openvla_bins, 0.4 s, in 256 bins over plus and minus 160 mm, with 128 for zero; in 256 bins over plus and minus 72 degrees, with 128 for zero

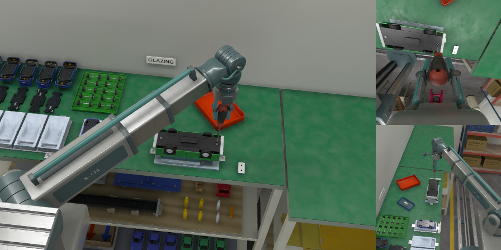R 110 -36 1528, -5 67 74, 99 -3 10, 28. Base. Camera 1337, 5 -67 -74

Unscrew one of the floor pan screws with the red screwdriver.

126 128 128 133 70 63 62 128 128 128
